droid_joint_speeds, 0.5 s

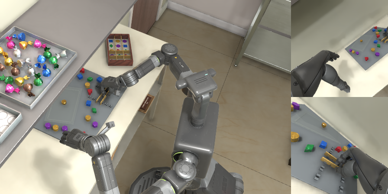R joints 90 56 -83 120 47 -81 76, 521 -227 38, 9 -1 -100, 98 -17 9, 1, tips 15 37 125, 24 52 126, 6 53 125, -10 40 66, -21 39 60. L joints 98 58 -50 105 87 -88 30, 495 239 267, 6 -17 -98, -94 33 -11, 96, tips 15 12 123, 21 -106 124, 4 -106 125, -13 -107 122, -28 -104 102. Torso joints 208. Base. Camera 217 907 1495, 5 -63 -77, -96 -24 13

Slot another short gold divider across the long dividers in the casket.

[0.23, 0.04, 0.09, -0.04, 0.26, -0.16, -0.10, 1.00, 0.002, 0.025, -0.008, -0.002, -0.013, -0.004, -0.001, -0.015, -0.006, 0.000, 0.000, -0.011, 0.003, 0.002, -0.011, 0.00, 0.00, 0.00, 0.00, 0.00, 0.00, 0.00, 0.00, 0.000, 0.000, 0.000, 0.000, 0.000, 0.000, 0.000, 0.000, 0.000, 0.000, 0.000, 0.000, 0.000, 0.000, 0.000, -0.001, 0.000, 0.000, 0.000]
